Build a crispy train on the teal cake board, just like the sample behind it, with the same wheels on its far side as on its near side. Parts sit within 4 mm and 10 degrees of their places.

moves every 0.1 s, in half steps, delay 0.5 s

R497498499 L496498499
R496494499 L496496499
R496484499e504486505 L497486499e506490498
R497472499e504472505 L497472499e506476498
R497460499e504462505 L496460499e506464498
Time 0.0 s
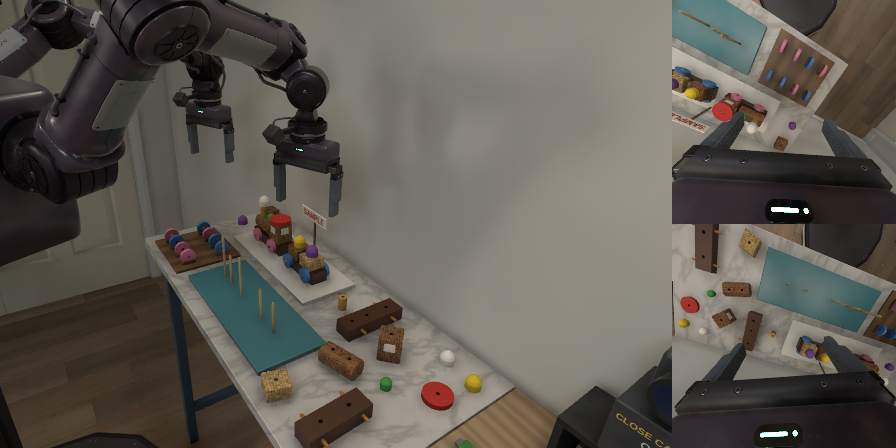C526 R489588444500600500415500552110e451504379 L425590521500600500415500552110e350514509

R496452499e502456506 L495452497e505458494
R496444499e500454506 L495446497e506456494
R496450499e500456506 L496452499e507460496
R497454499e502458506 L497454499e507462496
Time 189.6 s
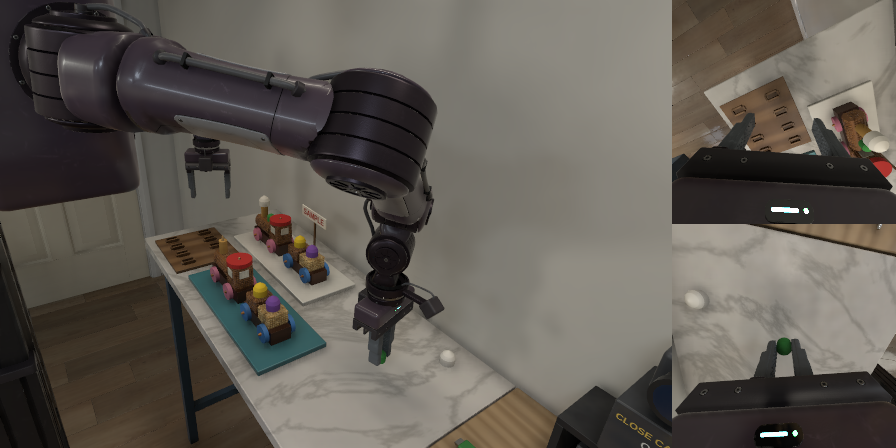C526 R523638402500600500436501423020e508526342 L418623535500600499600501510080e353518532

R418478567
R421478568
R421480568e497502591
R421482568e491502593
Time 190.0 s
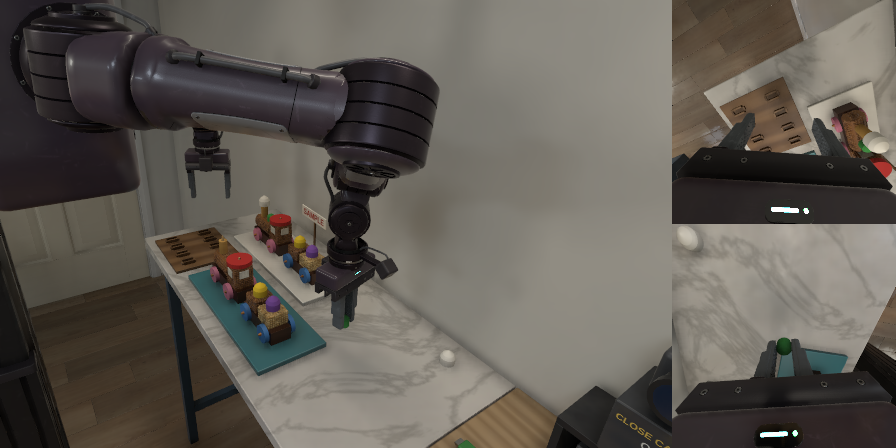C526 R506631417500600500436500423020e511524352 L418623535500600499600501510080e353519532

R421482568e483504595
R419484569e476492599
R419486569e467482602
R419488569
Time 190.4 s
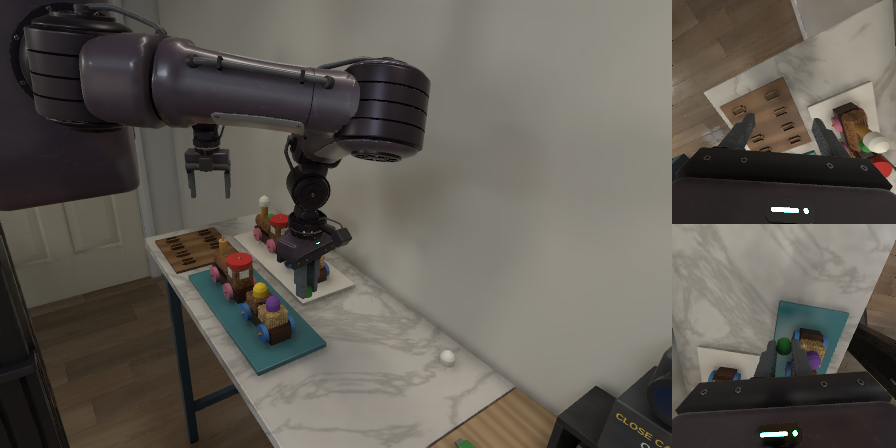C526 R488626432500600500436500423020e512526369 L418623535500600499600501510080e353519532

R419492569e451494593
R420496567e442490591
R428504560e441498579
R441514547e447512560
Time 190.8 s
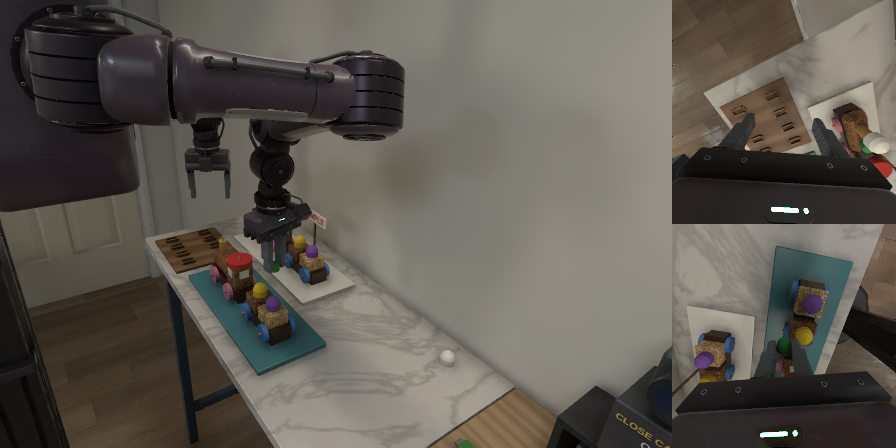C526 R470623448500600500436500423020e508526391 L418623535500600499600501510080e352519532

R465522528
R486524510
R498516501
hold
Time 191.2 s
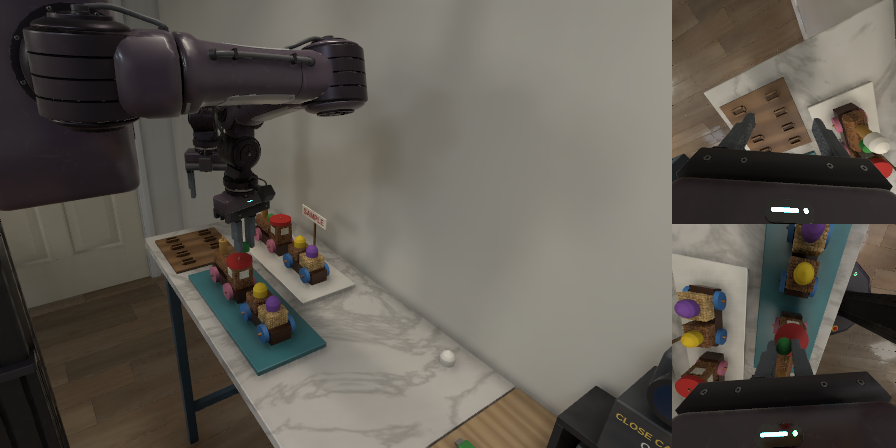C526 R452621463500600500436500423020e497524412 L418623535500600499600501510080e353519532

hold
hold
R499504496
R499512496
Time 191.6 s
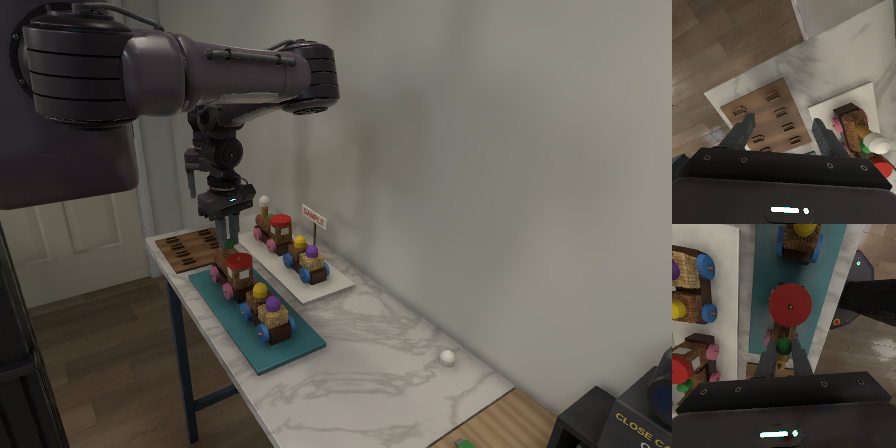C526 R444626471500600500436500423020e489527421 L418623535500600499600500510080e353518532

R499516498
R499516498
R499514496
R499512496
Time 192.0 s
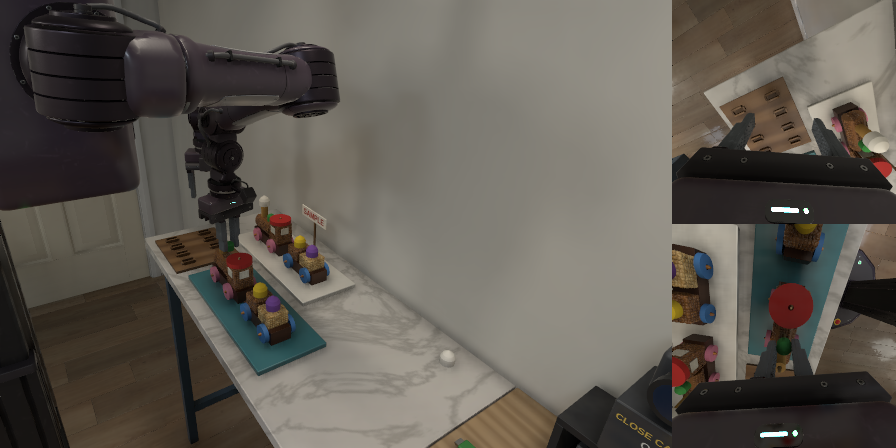C526 R444626471500600500436500423020e489527421 L418623535500600499600500510080e353518532

R499510498
R499510498
hold
R501502496
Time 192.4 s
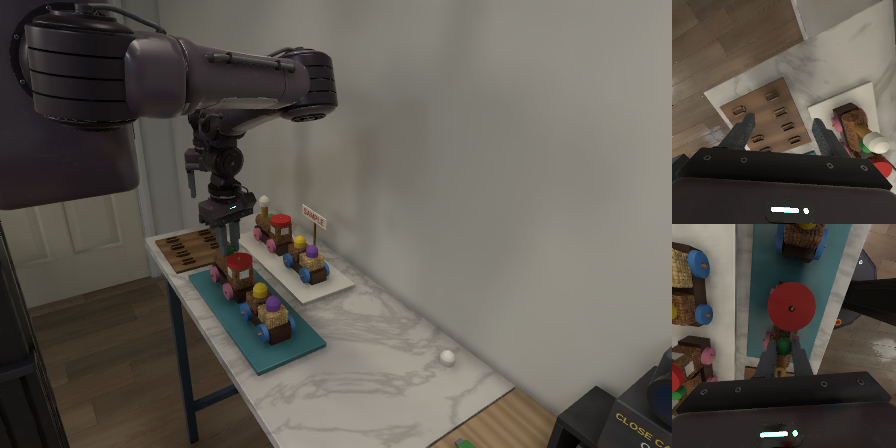C526 R444630471500600500436500423020e488529421 L418623535500600499600500510080e353518532

hold
hold
hold
hold
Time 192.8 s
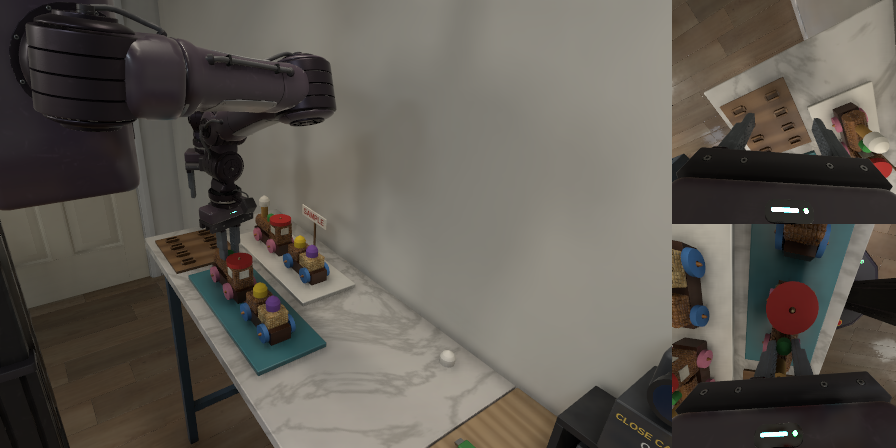C526 R444633471500600500436500423020e488531421 L418623535500600499600500510080e353518532

hold
hold
hold
R499498496500500500514
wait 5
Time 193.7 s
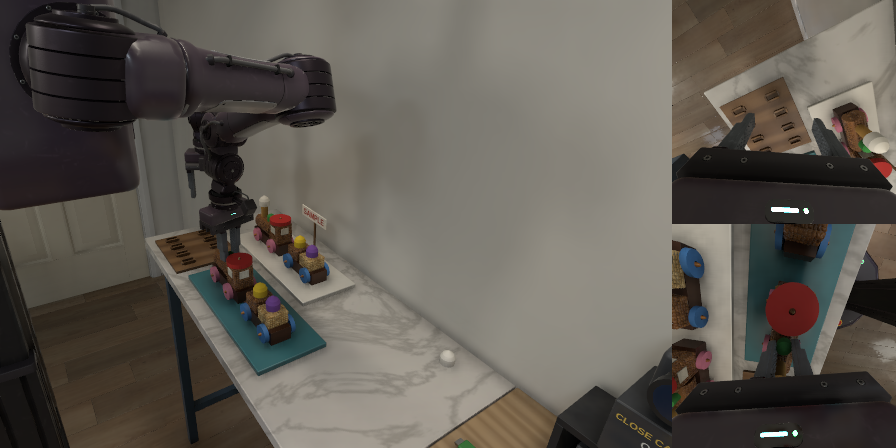C526 R444633471500600500436500423020e488531421 L418623535500600499600500510080e353518532

R501492497
R501478497
R501462496
R503452495
R519456488500504500520
R544472474500508500500
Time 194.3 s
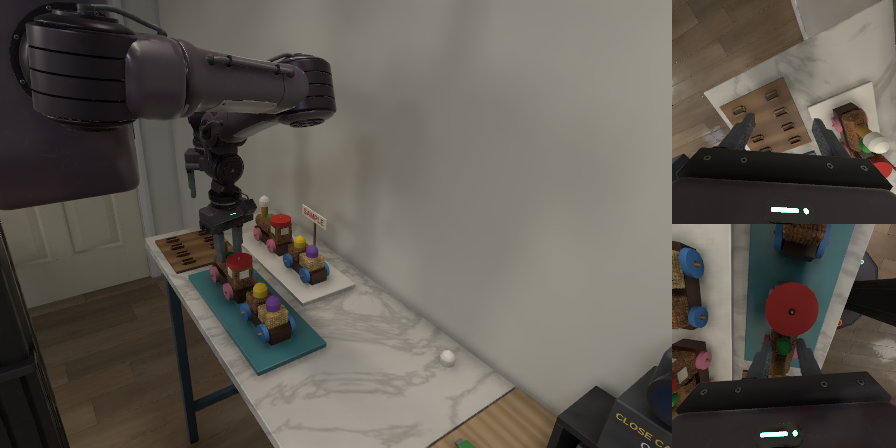C526 R444633471500600500436500423034e488531421 L418623535500600499600500510080e353518532

R570490462500508500500e543482451
R588498452501506502500e550484437
R595502450500506500500e548486431
R595506448500506500500e541490429 Le504500501
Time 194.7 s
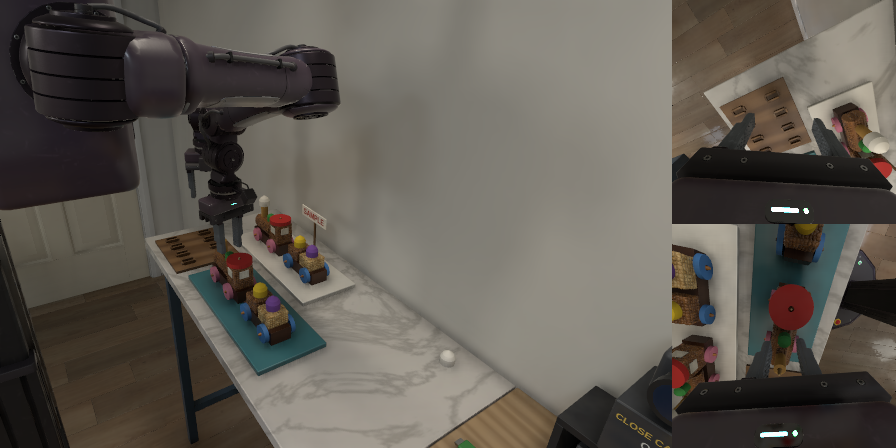C526 R444626471500600500436500423034e490527420 L418623535500600499600500510080e353518532

R595508448500506500500e535492431
R597510447500504500500
R597512447500504500500
R595510448500504500500
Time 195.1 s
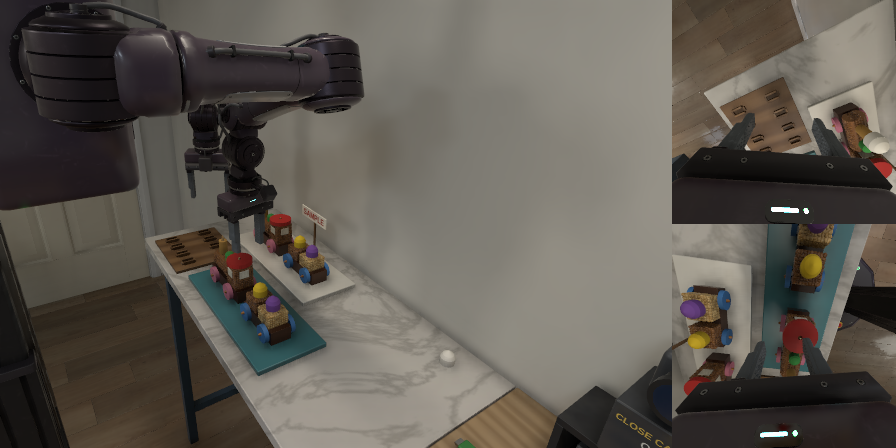C526 R459622464500600500432500427054e499523409 L418623535500600499600500510080e353518532

R595510450500504500500
R597512449500506500500
R597514449e509494455
R595514448499504498500e508494464
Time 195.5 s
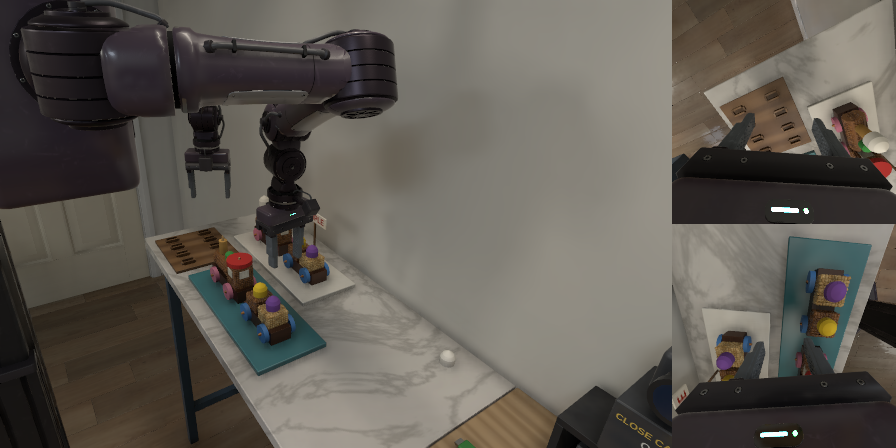C526 R480624453500600500429500430054e508521393 L418623535500600499600501510080e353518532

R593514450499504498500e503502470
R595516448500504500500e502506474
R595516448502506499500e502504479
R595518450502506499500
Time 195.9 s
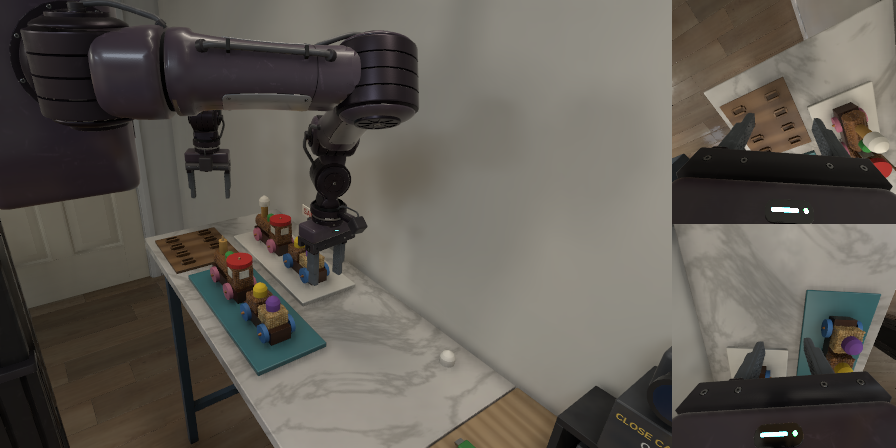C526 R502627442499600500426499432054e511520378 L418623535500600499600501510080e353518532

R593520450500504500500
R595522448499506498500
R588522454499508498500e498534513
R579526457500508500500e496544520
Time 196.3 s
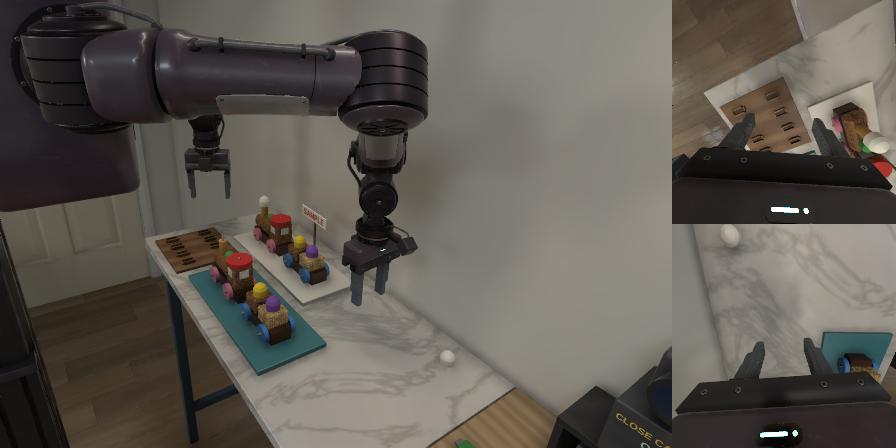C526 R523631431499600500425499434054e512520370 L418623535500600499600500510080e352519532

R557528468502506499500e494536523
R530526482501504497500
R510516493499504498500
R499506498
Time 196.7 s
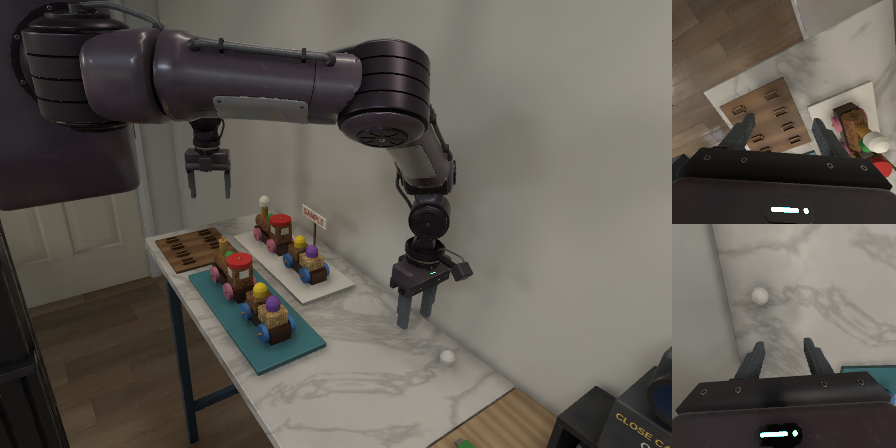C526 R545635421499600500422500438054e512522368 L418623535500600499600501510080e353519532

L497498499
hold
R499498496
R499504496
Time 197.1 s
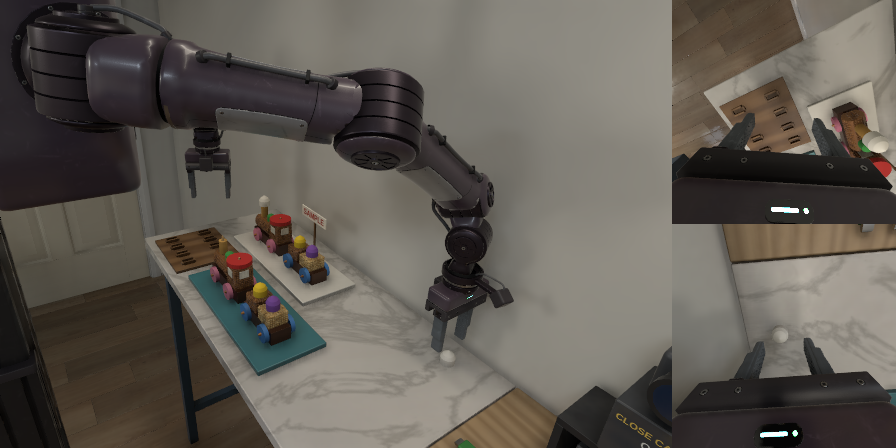C526 R558642414499600500419500441054e511530371 L418623535500600499600501510080e352519532

R497514497
R496526499
R496532499
R497534499
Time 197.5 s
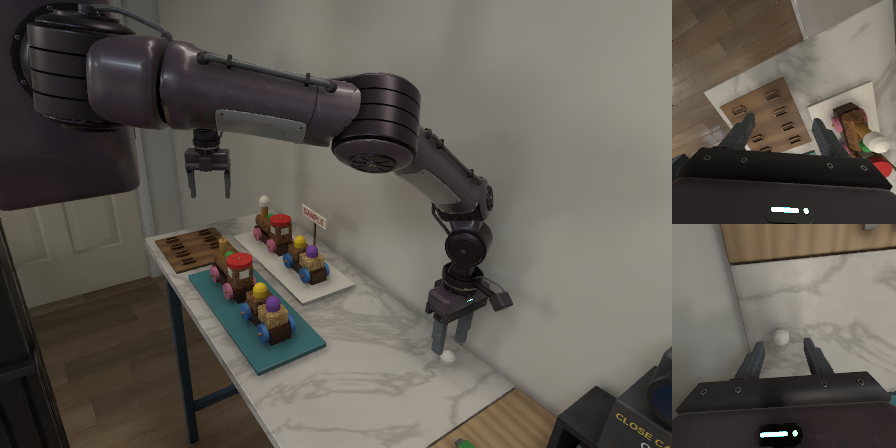C526 R558643414500600500418500442054e511530372 L418623535500600499600501510080e352519532

R499528498
R497518499
R497506497
hold
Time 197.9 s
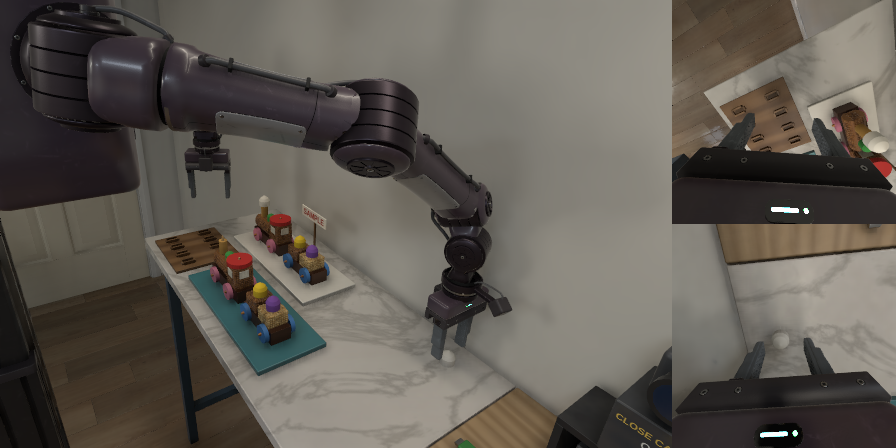C526 R558646414500600500418500442054e511533374 L418623535500600499600501510080e352519532

R497498497501500497497
R497498499501500497496
R499498498500500500500
R499498498500500500497
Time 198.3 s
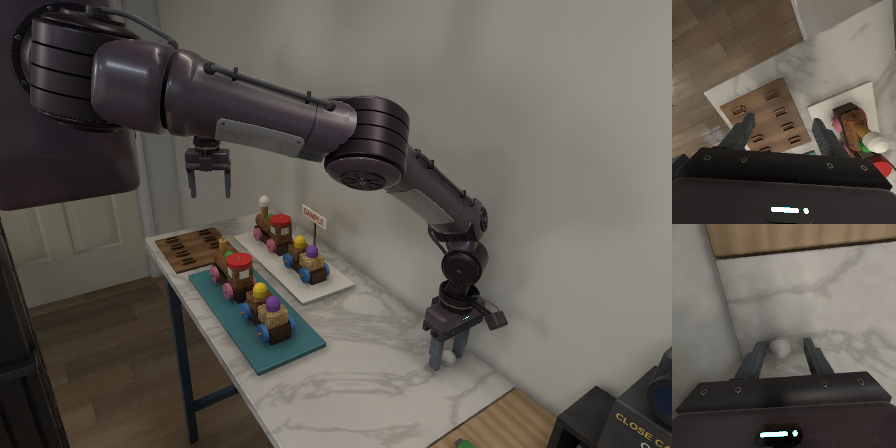C526 R558652414500600500418500442054e509538377 L418623535500600499600501510080e352519532

R497498497
R497498497500500500497
hold
R497498499500500500497
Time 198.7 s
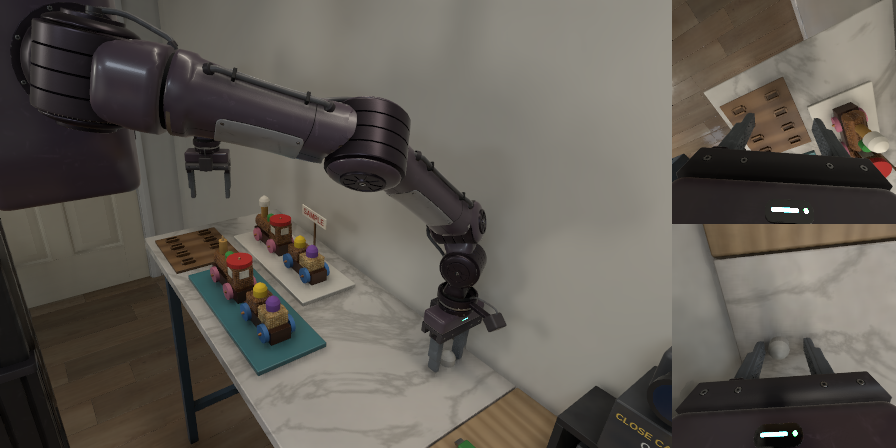C526 R558653414501600500418501442050e510537376 L418623535500600499600500510080e352519532

hold
R497498499500500500497
hold
R499498496500500500497
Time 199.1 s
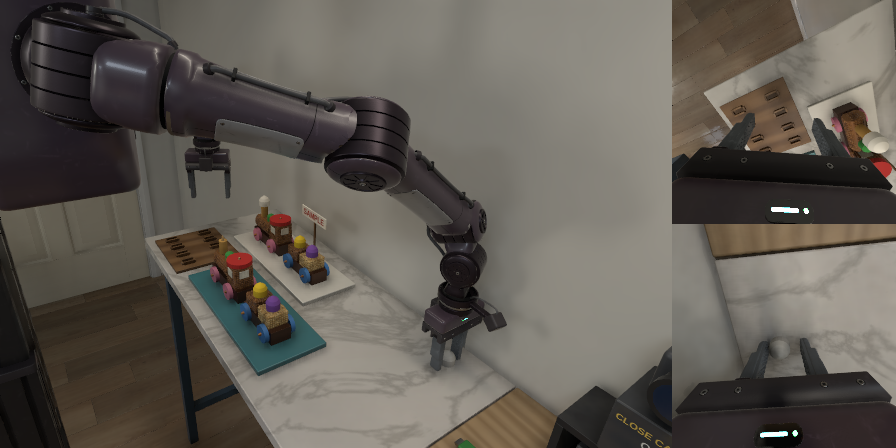C526 R558652414501600500418501442044e510537376 L418623535500600499600501510080e352519532

hold
R497498497500500500497
hold
R497498499500500500497
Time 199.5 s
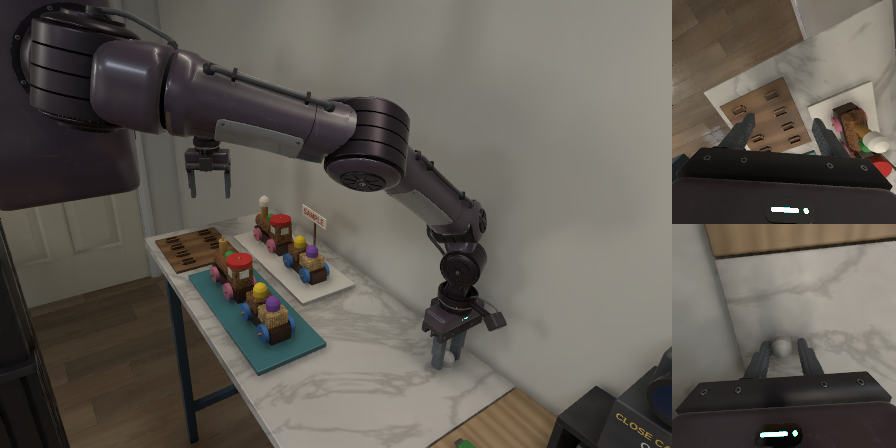C526 R558652414500600500418500442038e509538376 L418623535500600499600501510080e352519532

hold
R497498497500500500497
hold
hold
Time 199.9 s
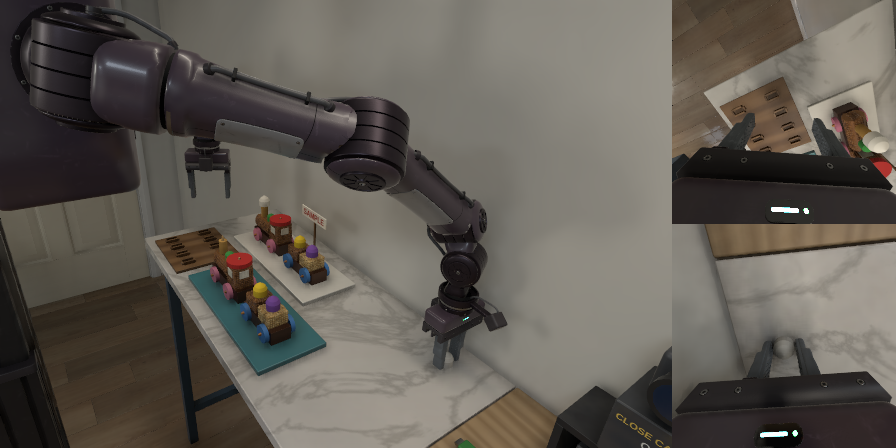C526 R558652414500600500418500442032e509538376 L418623535500600499600501510080e352519532

hold
hold
R499484498502500499496
R497468499502500499509
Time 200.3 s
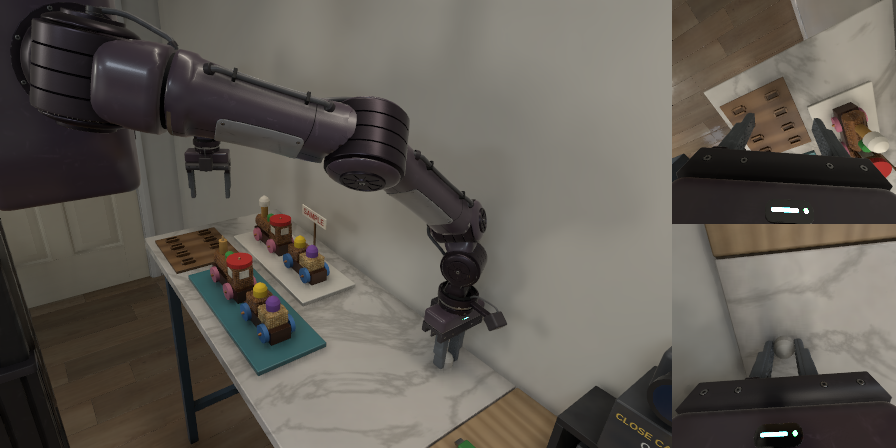C526 R558652414500600500418500442028e509538376 L418623535500600499600501510080e352519532

R497452497
R492442500
R473446513
R449460524
R428466537e504474492
